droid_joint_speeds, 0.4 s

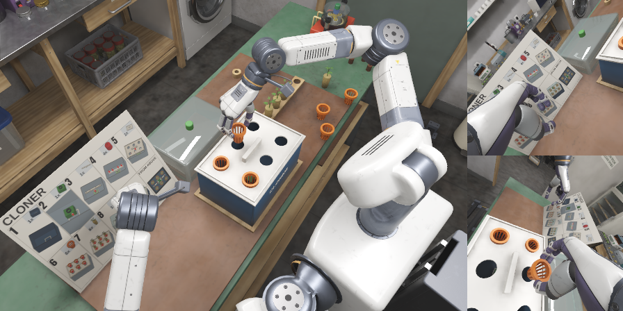R joints 119 40 -101 103 125 -59 -21, 481 -49 242, 0 -1 -100, 18 98 -1, 41, tips 15 18 124, 24 74 125, 7 74 125, -10 43 56, -22 42 50. L joints 77 72 -49 124 82 -88 35, 468 290 218, -2 1 -100, -97 24 2, 28, tips 15 -25 125, 23 -69 125, 7 -68 125, -10 -40 66, -21 -39 59. Torso joints 644. Base. Camera 37 406 1022, 41 -40 -82, -71 -71 -1

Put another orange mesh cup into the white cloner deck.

[-0.03, 0.01, 0.00, 0.03, -0.04, 0.04, 0.01, 0.73, 0.000, 0.000, 0.000, 0.000, 0.000, 0.000, 0.000, 0.000, 0.000, 0.000, 0.000, 0.000, 0.000, 0.000, 0.000, -0.01, 0.01, 0.00, 0.00, 0.01, 0.01, -0.01, 0.71, 0.000, 0.000, 0.000, 0.000, 0.000, 0.000, 0.000, 0.000, 0.000, 0.000, 0.000, 0.000, 0.000, 0.000, 0.000, 0.000, 0.000, 0.000, 0.000]
